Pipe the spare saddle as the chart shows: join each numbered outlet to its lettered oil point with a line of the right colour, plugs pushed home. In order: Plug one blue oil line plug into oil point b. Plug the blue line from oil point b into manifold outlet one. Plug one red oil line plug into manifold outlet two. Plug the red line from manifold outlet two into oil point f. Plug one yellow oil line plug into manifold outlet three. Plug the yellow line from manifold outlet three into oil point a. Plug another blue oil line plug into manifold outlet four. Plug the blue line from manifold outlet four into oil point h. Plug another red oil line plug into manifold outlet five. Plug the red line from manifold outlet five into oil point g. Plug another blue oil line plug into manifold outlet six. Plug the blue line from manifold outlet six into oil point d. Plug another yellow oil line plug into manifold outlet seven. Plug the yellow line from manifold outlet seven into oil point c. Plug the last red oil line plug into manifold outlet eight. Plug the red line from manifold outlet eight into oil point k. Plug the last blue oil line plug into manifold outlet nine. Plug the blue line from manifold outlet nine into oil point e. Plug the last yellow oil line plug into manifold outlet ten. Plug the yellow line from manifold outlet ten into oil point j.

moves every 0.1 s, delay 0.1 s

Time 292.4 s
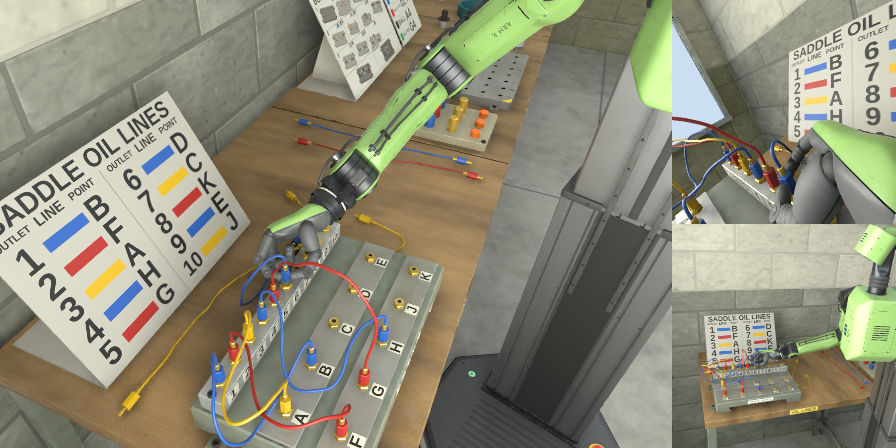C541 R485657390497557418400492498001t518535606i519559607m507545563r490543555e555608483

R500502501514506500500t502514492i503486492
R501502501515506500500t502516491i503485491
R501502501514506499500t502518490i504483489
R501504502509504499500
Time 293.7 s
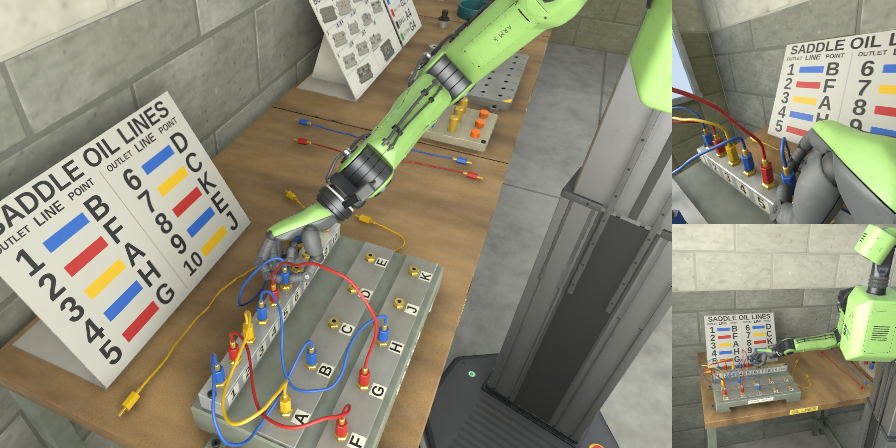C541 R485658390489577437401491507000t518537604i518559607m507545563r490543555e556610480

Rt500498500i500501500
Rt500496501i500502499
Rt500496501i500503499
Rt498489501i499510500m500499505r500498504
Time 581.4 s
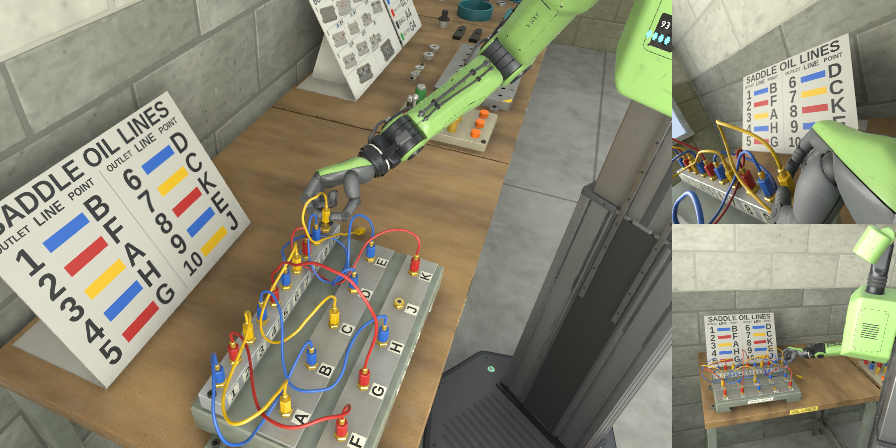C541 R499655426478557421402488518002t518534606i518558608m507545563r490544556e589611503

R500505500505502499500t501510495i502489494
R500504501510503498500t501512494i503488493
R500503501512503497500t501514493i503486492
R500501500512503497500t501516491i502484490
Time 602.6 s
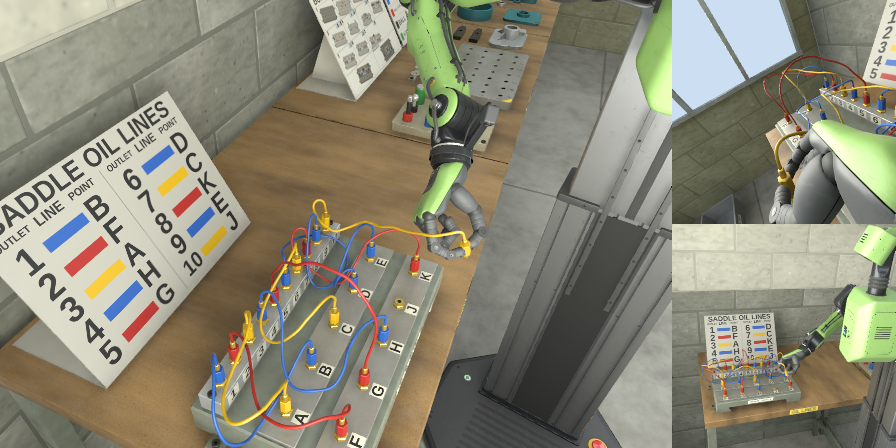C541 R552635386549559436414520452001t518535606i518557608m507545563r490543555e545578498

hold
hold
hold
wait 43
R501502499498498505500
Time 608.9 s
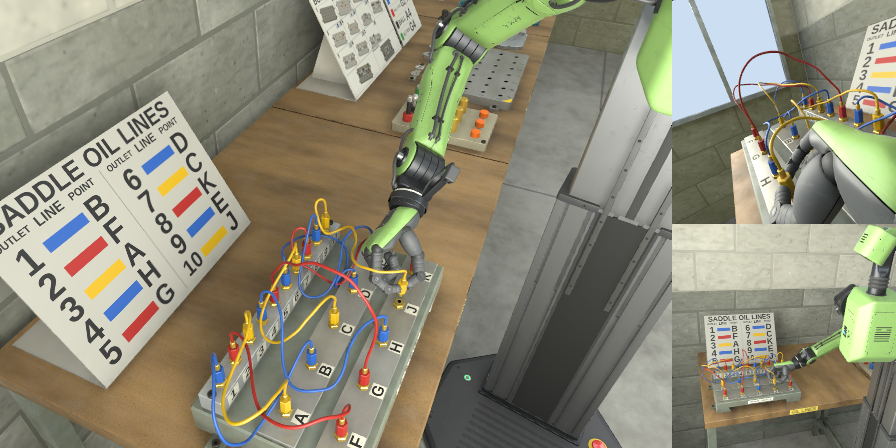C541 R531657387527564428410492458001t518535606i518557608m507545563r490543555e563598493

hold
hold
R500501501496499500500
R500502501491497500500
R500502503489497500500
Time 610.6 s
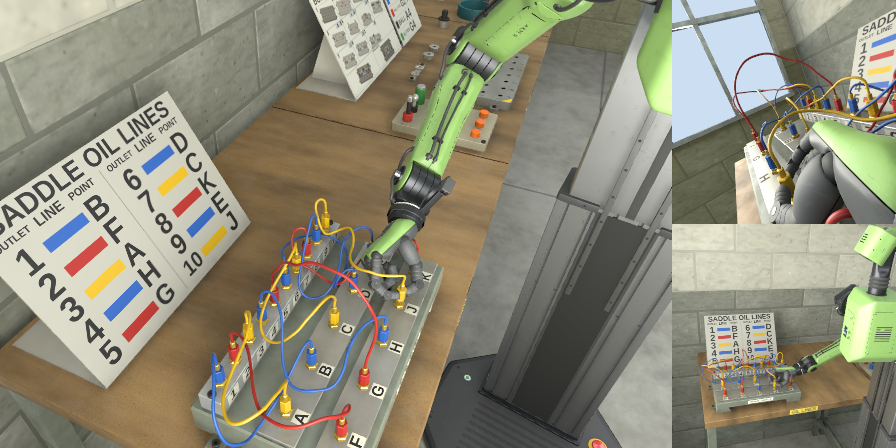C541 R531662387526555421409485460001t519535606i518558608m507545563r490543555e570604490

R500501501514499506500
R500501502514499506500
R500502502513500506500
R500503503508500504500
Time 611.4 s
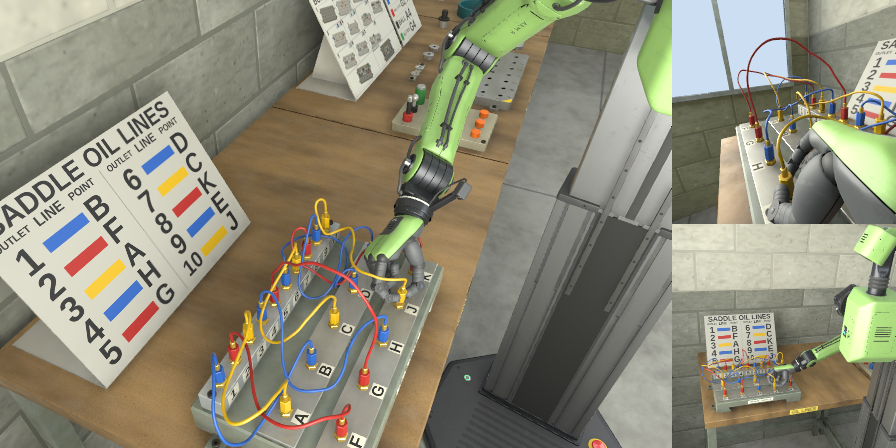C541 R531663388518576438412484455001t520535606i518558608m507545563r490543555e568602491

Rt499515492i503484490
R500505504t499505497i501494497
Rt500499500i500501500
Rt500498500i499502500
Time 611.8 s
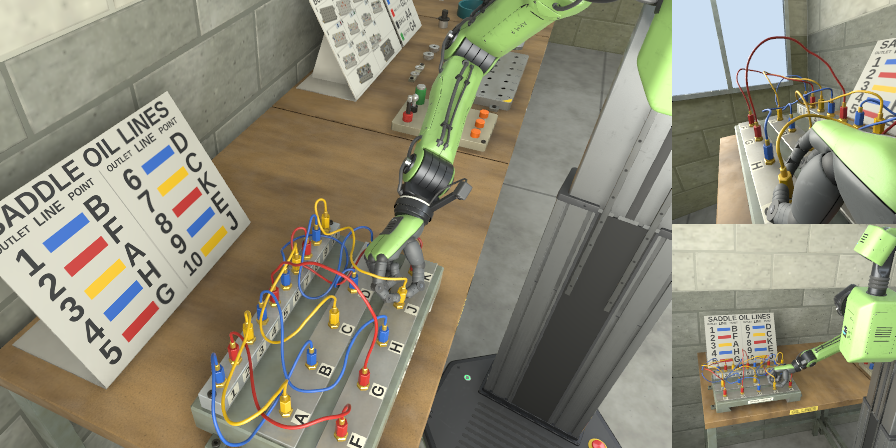C541 R531664388518577438412485455002t521535606i519558608m507545563r490543555e568602491

R499503501500500500500t500496502i499503500
Rt500496501i499504500
Rt497491499i498512499m500499505r500498504
Rt497492499i499509499m500498507r500499505
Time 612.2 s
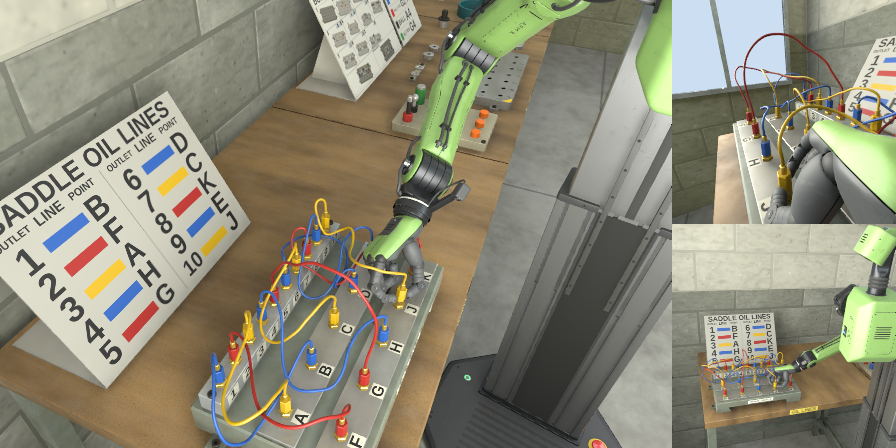C541 R530665389518577439412485455008t521530607i518562609m507545563r490543556e568602492

Rt497495499m500498508r500500507
Rm499500506r500499506
Rr500499505
Rm500501502
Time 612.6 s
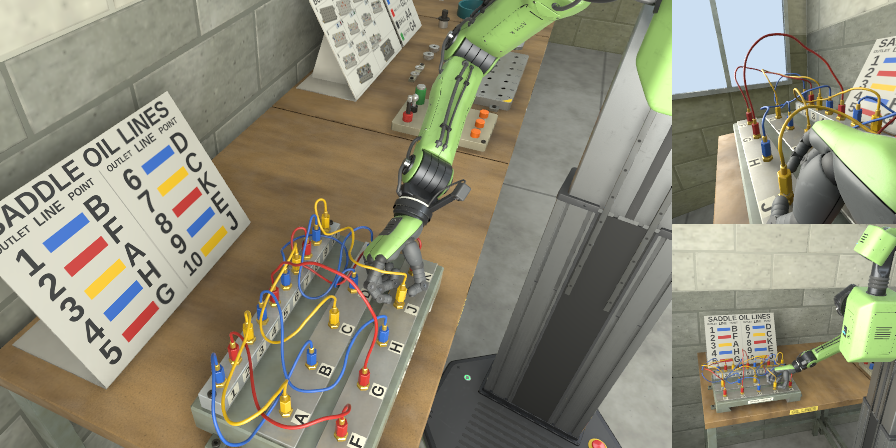C541 R530665389518577439412485455018t518524606i517570608m506543572r490541563e568602491

hold
Rm500500501
hold
R500500500500501499500t500502500i501497500r500499501
R500499499502505496500t500503500i501497499r500499500
R500497499504509493500t500502500i500498500r500500501
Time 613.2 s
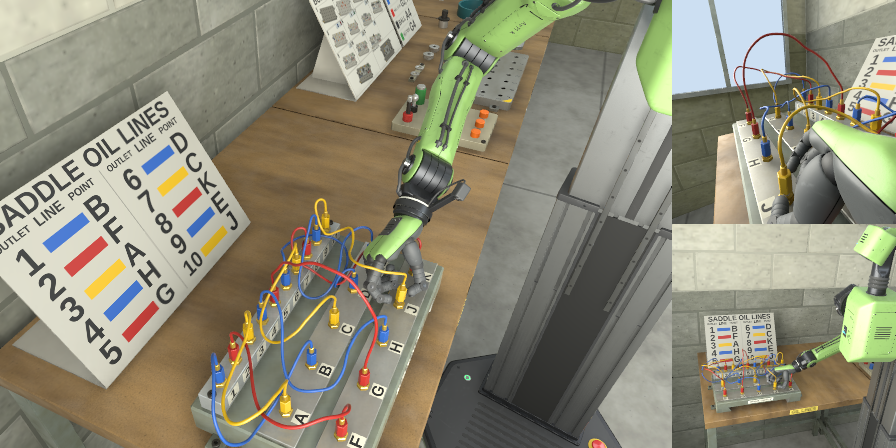C541 R530665389518577439411486456016t517525606i517569608m506544574r490540566e568602491

R499495499505511492500t500504499i500497499m500500499r500500499
R499495501505510492500t500500501i500500501m500500501r500500501
R500497501503507495500t500502499i501497499m500500499r500500499
Rt500498501i500501501m500500501r500500501
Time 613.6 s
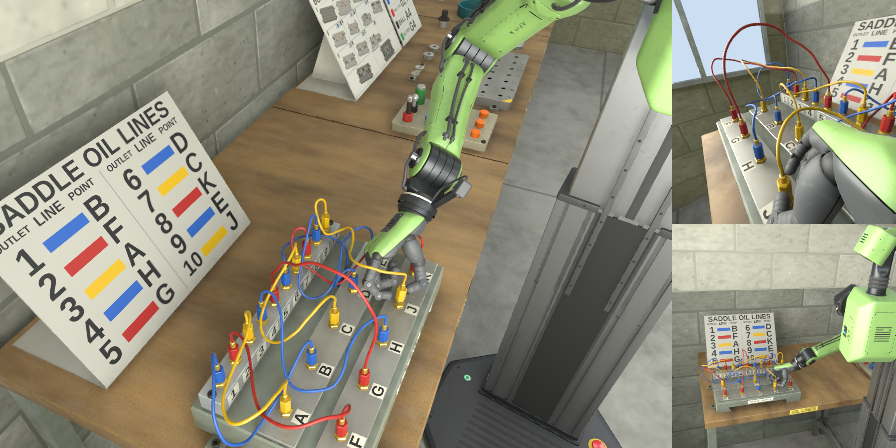C541 R530663389519579441405499469013t518528606i518567607m506543574r490540566e568602491

hold
hold
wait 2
R500501499
hold
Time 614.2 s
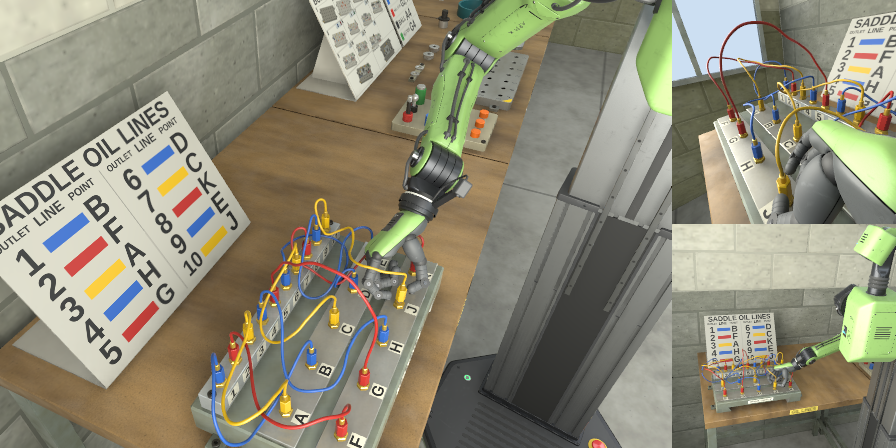C541 R530663389519579441405500470014t517526607i518568608m506543574r490540567e568602491

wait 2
R501500499t500505500i500495500
R502500498
Ri500495500
R501500499i501495500
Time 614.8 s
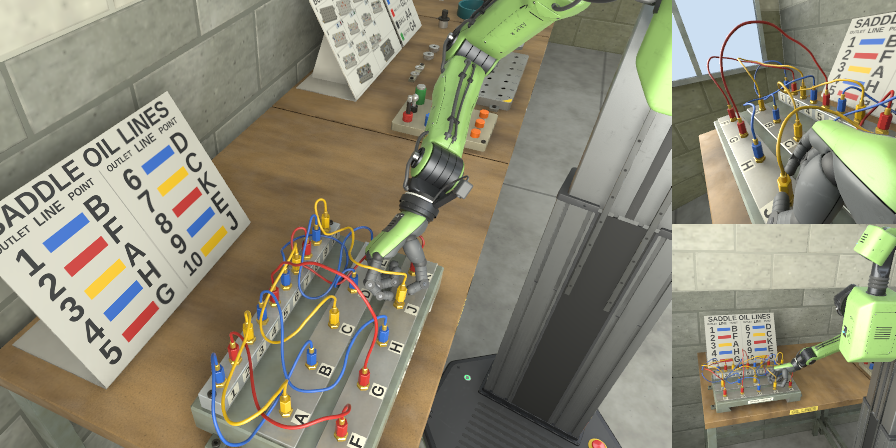C541 R531663389518579441405500470010t517529607i518564608m506543574r490540567e569603491

Rt500501500i501495500
Rt500502500i501494500
Rt500503500i500494500
Ri500500499
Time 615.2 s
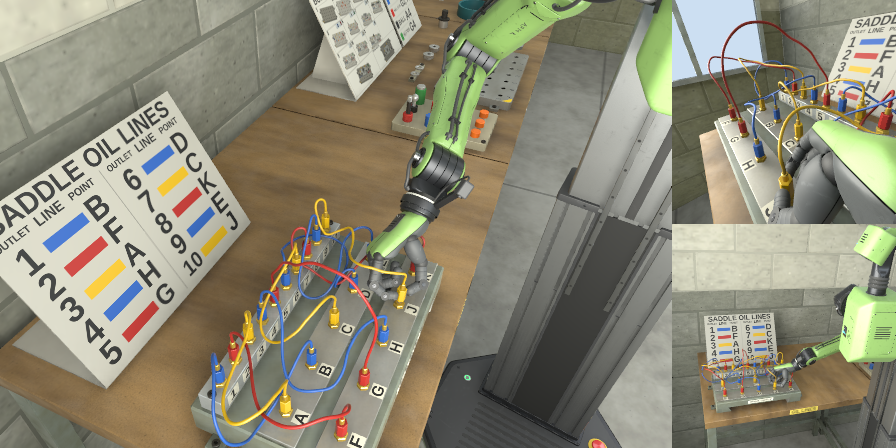C541 R531663389518579441405500470005t517532607i519559608m506543574r490540567e569603491

R500501499500501500500t501507496i502493495m500500499r500500498
R500501499501505497500t502514491i503485490m500500497r500500497
R500500499502508495500t502519487i504480486
R500501500501506496500t502519489m500500497r500500497
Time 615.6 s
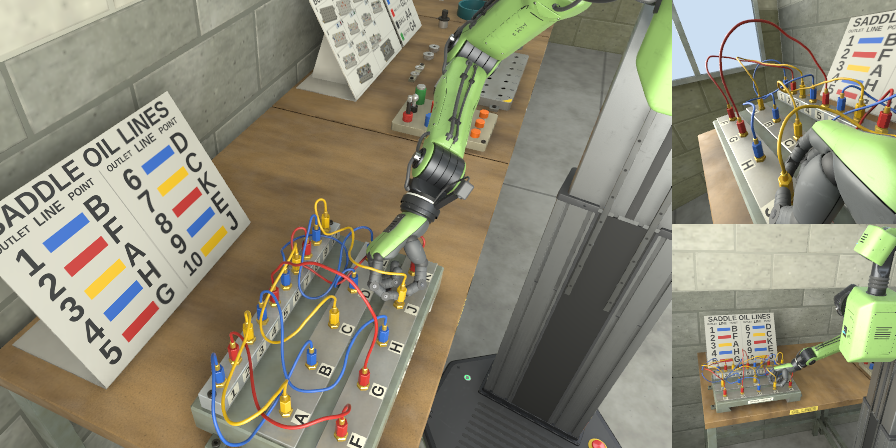C541 R531663389518579441404502473002t518534606i520558608m506543573r490540565e569604490

R501502500t502520488i503479486m500500497r500500497
R501504501m500500497
R501505502m500500497r500500497
R501507502m500500497
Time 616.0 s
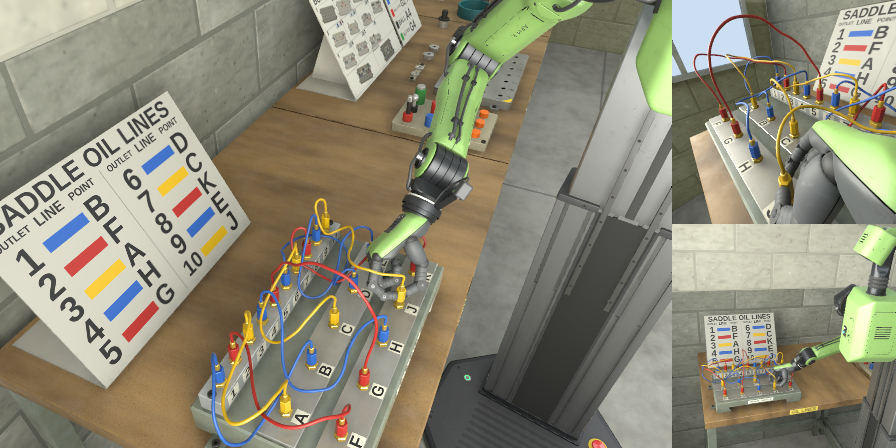C541 R530663389518578441403505478002t518534606i519559608m506544569r490540561e570604490

R501510503m500500497r500501497
R501512503
R501512503m500500497r500501498
R501511503
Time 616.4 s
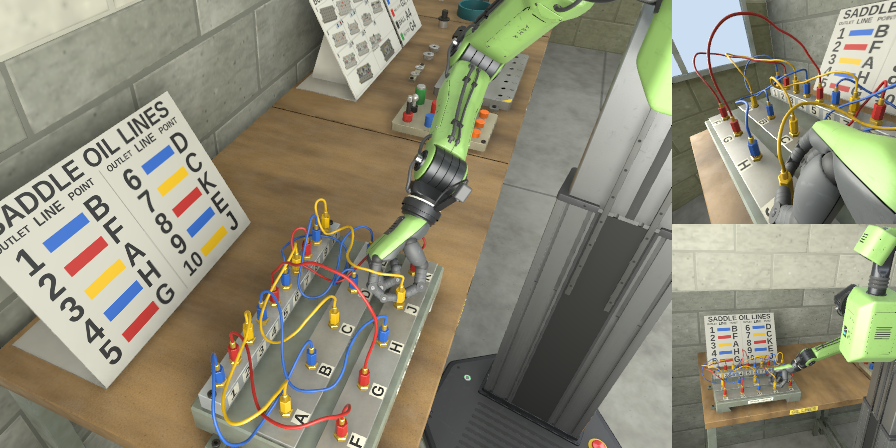C541 R530665389518578440403505477002t519534606i519559608m506544566r490541558e571605489

R501509503m500501498r500501498
hold
hold
R501506502
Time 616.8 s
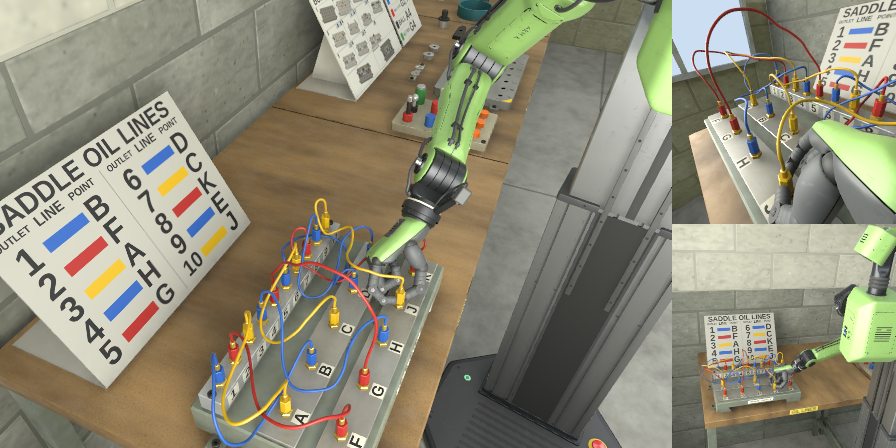C541 R531666389518578440403505477002t519534606i519559608m506544563r490542556e572606489

R501503501
R501501500501501499500
R501500500
R501503501
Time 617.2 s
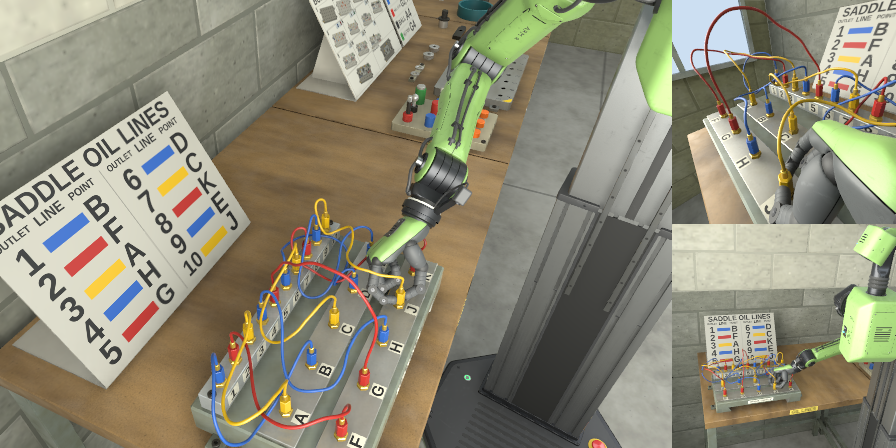C541 R531665389518579441403505478002t518534606i519559609m506544563r490542556e572606489

R501507502
R501508502
hold
R501506502
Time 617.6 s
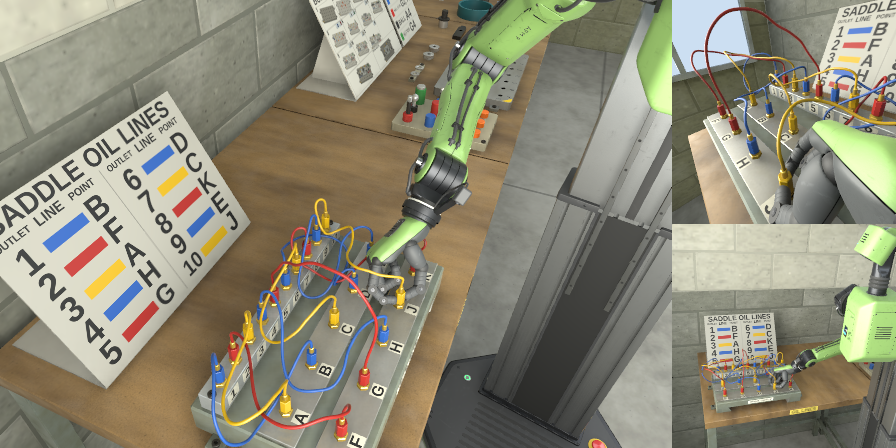C541 R531666389517578440403505478002t518534606i519559608m506544563r490542556e572606489

R501505501
R501504501
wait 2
Rt501510495i502488494
Rt501500500i500499500
Rt500498500i500501500
Rt499496501i499503500
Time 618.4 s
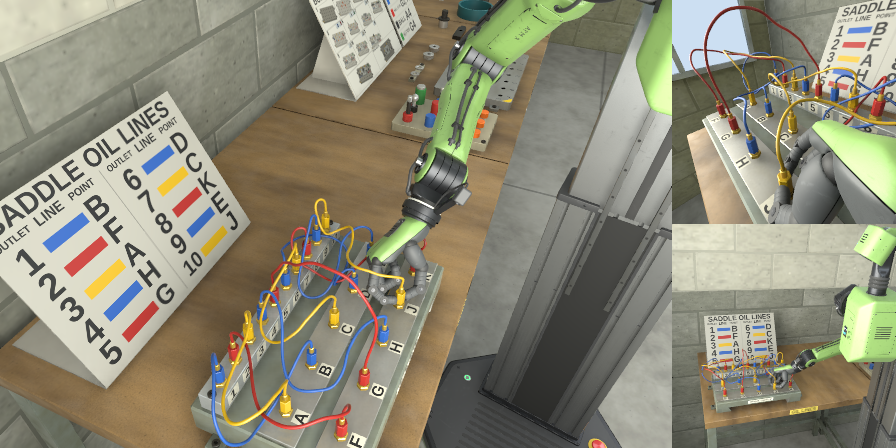C541 R531666389517579441403505478002t519534606i520559609m506544563r490542556e572606489

Rt499496501i499504500
Rt499493502i499509500m500499503r500499502
Rt499495501i498509500m500500506r500499505
Rt499497499i499505499m500499507r500498506
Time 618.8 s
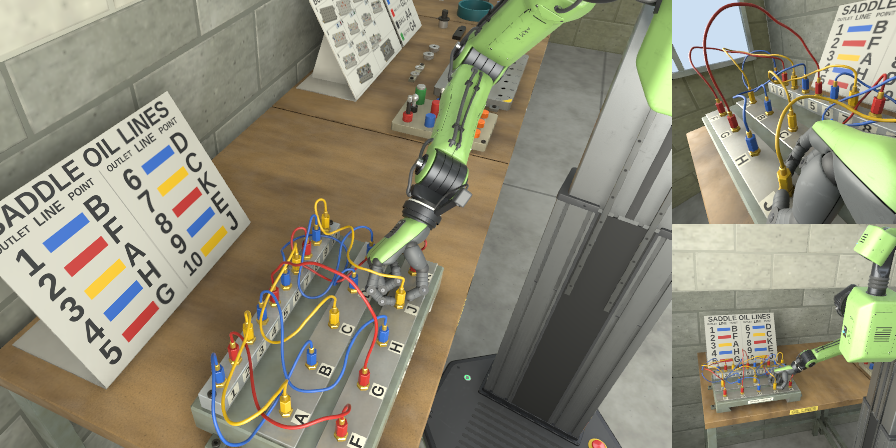C541 R531667389518579441403506478010t518529607i519564609m506544564r490542556e572606489

Rt499500499i499500499m500500506r500499506
Rm500500505r500499505
R499497501r500500504
R498490506501499499500m500500502
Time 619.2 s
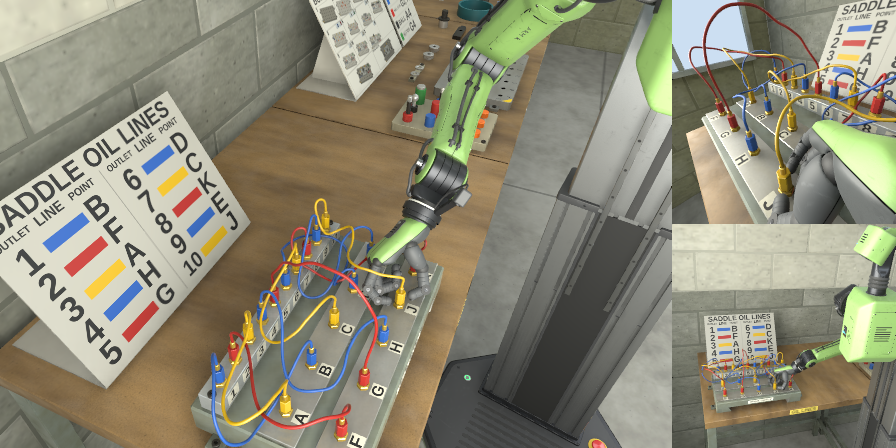C541 R531667389518579441403506478014t517526606i517568608m506544572r490540564e573606489

R498485508501499498500m500500501
R499482508501499498500
R501480507502499497500
R504479507503499497500
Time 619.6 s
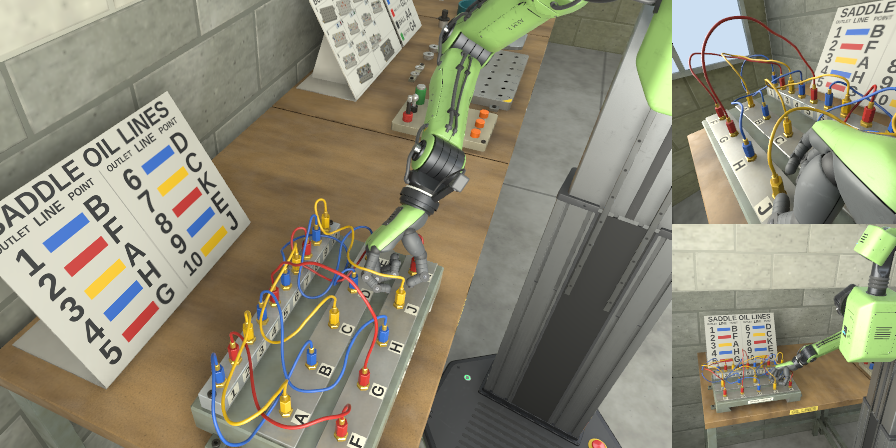C541 R530661392520579442403508477014t517527606i517568608m506544574r490540566e564599493

R506480506504499497500
R507481506505500497500
R506486505
R503494502502500499500
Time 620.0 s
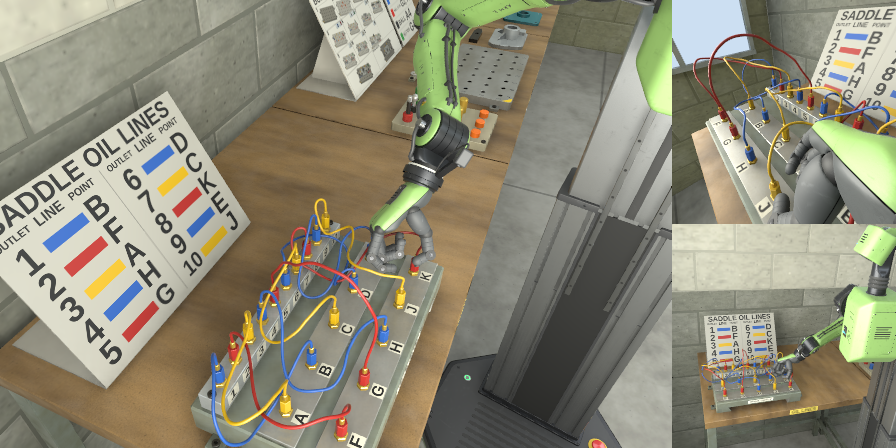C541 R532652395524581447404514477014t517527606i517568608m506544574r490540566e552587497

hold
hold
R503488497499500498500
R506476495500498497500
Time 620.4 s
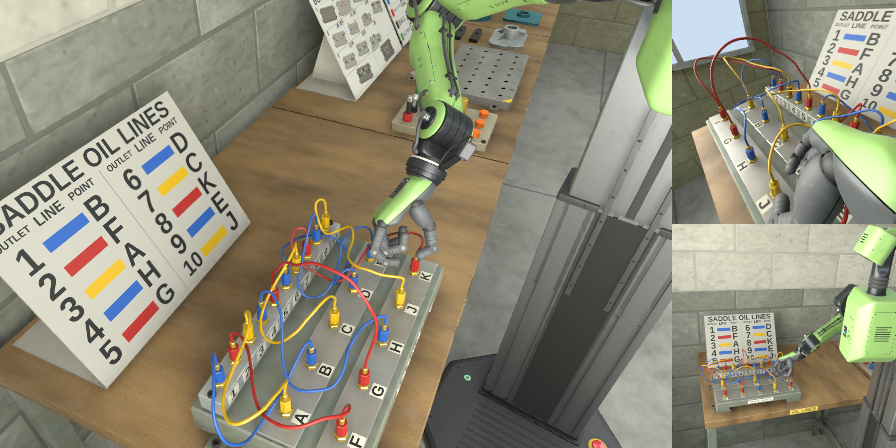C541 R533651396525582448404515478014t517527606i517568608m506544574r490540566e550585497

R505472493503490500500
R503474490505482503500
R504479487506476504500
R507484485506474504500
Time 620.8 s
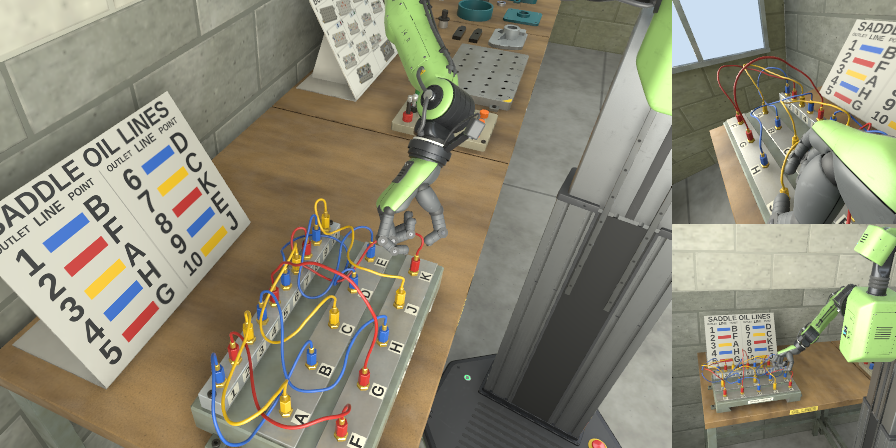C541 R535640393531584455408516465014t517527606i517568608m506544574r490540566e529567490

R511488486504475503500
R513490489503478502500
R509494494502487501500
hold
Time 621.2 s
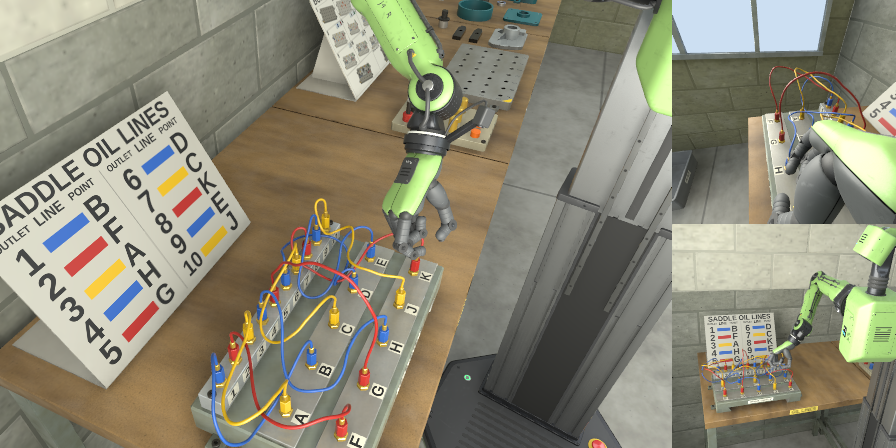C541 R540635388540588474425515436014t517527606i517568608m506544574r490540566e512547471

hold
hold
Rt500499501i500501502m500500501
Rt501493509i499509511m499501512r500499505
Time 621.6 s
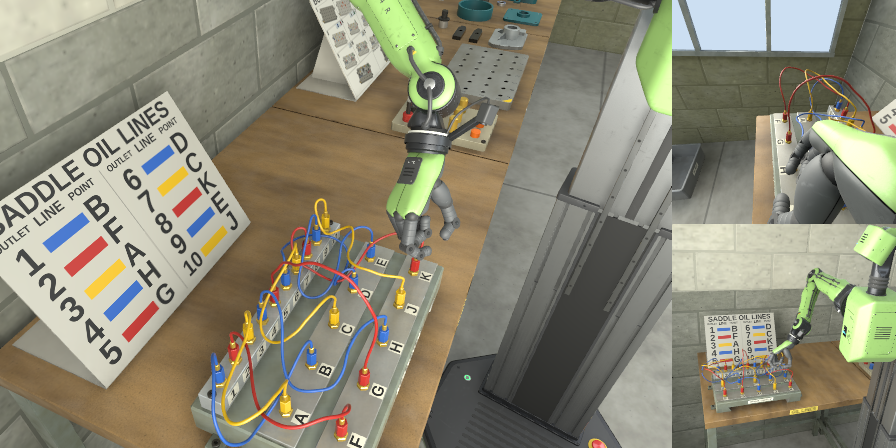C541 R541634388541588476427516433014t517527606i517568608m506544574r490540566e511545469

Rt500481517i500523517m498512533r499502527
Rt500469516i502531514m498541547r498529551
Rt500471508i504524506m499554539r498557550
Rt498479500i504512500m500545518r499558529
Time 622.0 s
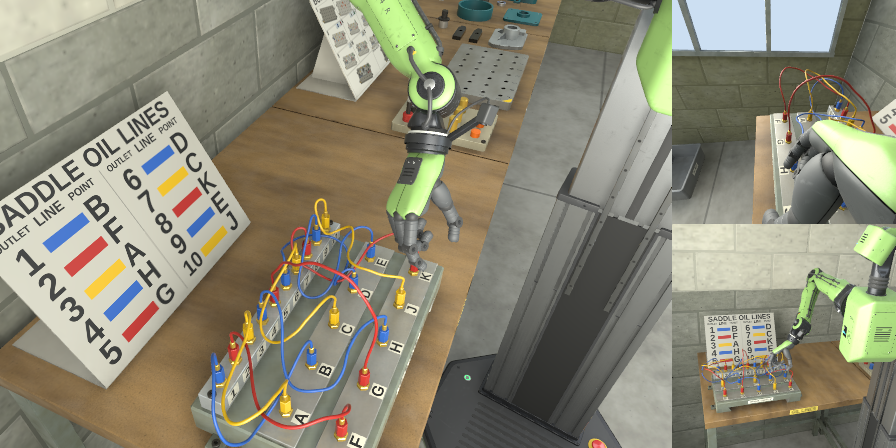C541 R541634388541588476427515433048t517509623i517591625m504555607r489542594e511545469

Ri503506499m500528503r499542505
Ri501504499m500513499
Rt499498500r500509498
hold
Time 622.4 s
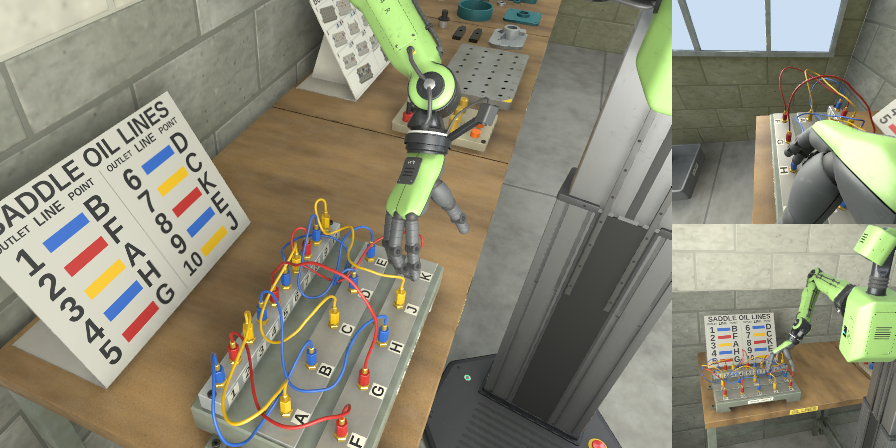C541 R541634388541588476427515433096t516489623i521605624m504604626r488603622e511545469

Rm500501500
B494500500
B482500500
B466500500
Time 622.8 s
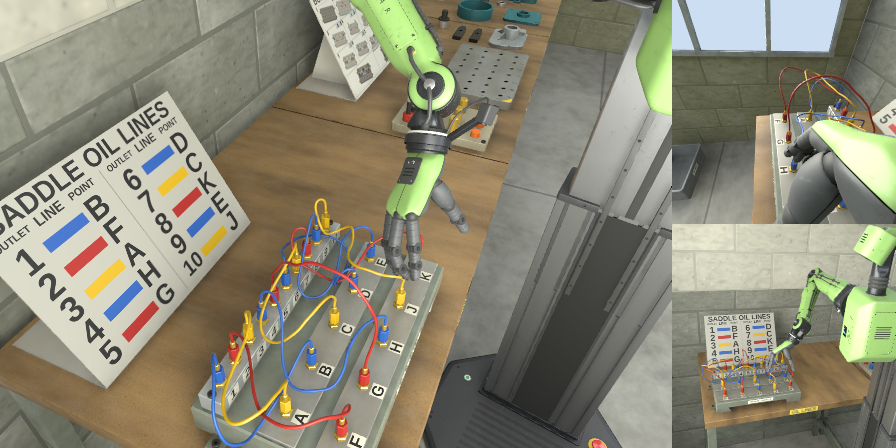C541 R541634388541588476427516433096t515488623i521604625m504606625r488607621e511545469

B453500500
B446500499
R503499503 B446500499
B451500499
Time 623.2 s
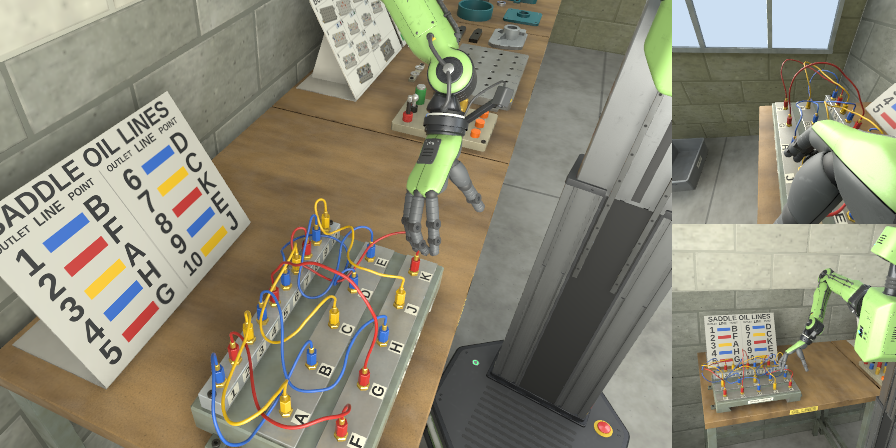C541 R551634404541588476427515433096t515488623i521604625m504606625r488607621e521545484

B462500500
B477500500
hold
hold
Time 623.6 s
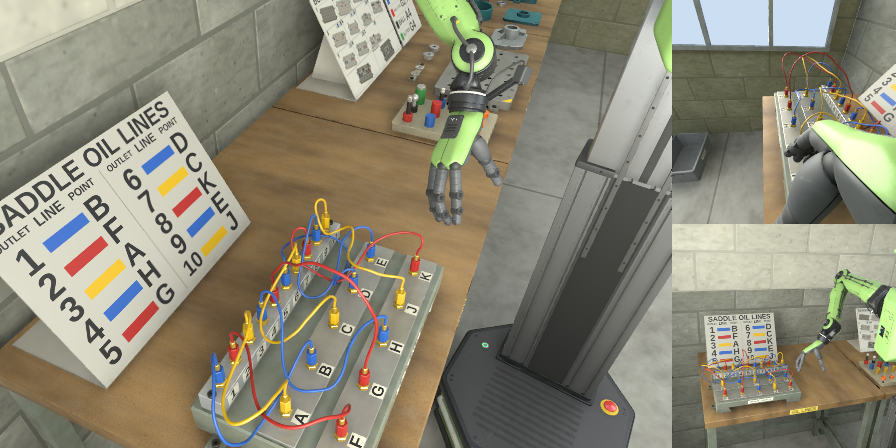C541 R561634418541588476427515433096t515488623i521604625m504606625r488607621e531545499

hold
hold
hold
hold
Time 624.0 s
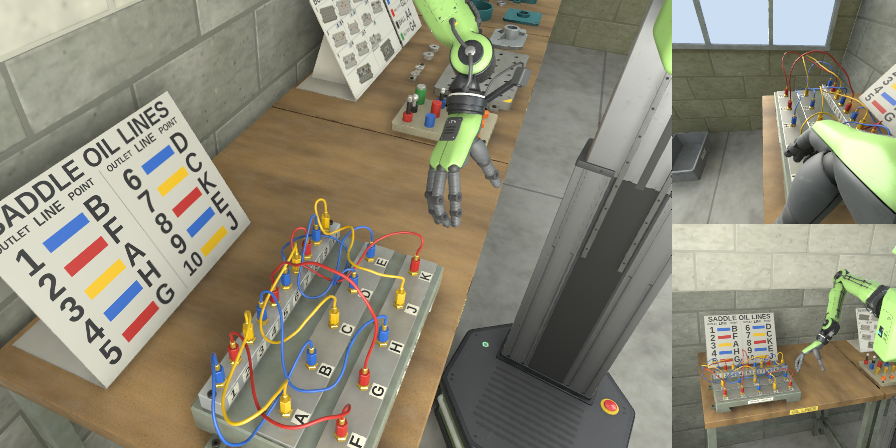C541 R560634417541588476427516433096t515488623i521604625m504606625r488607621e531545498

hold
hold
hold
hold
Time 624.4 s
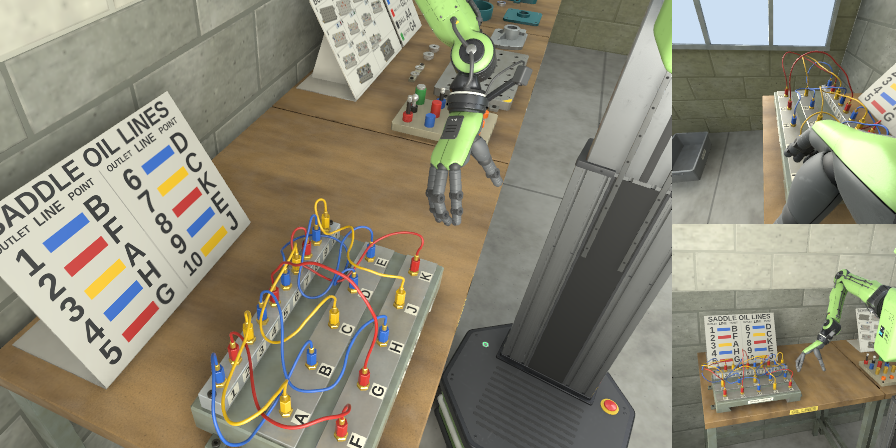C541 R560634418541588476427515433096t515488623i521604625m504606625r488607621e531545499

hold
hold
hold
hold
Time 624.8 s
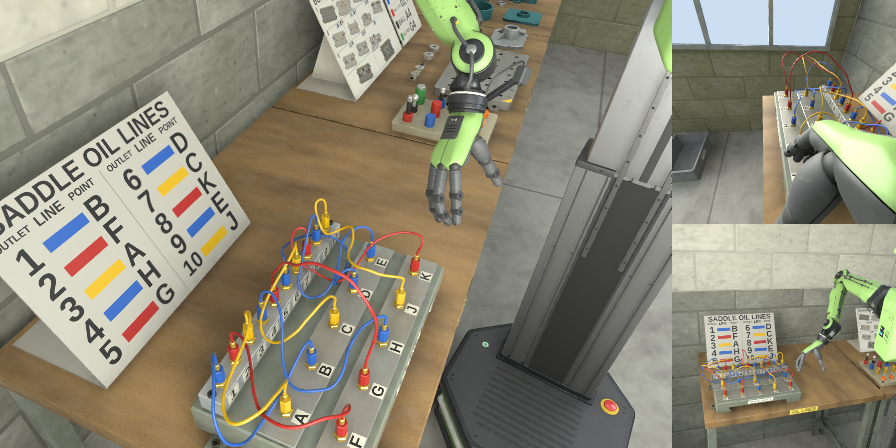C541 R560634418541588476427515433096t515488623i521604625m504606625r488607621e531545499

hold
hold
hold
hold
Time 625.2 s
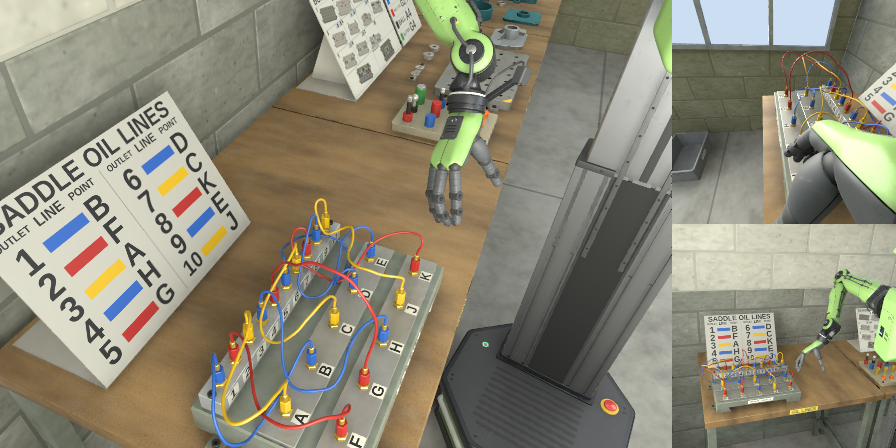C541 R560634418541588476427515433096t515488623i521604625m504606625r488607621e531545499

done
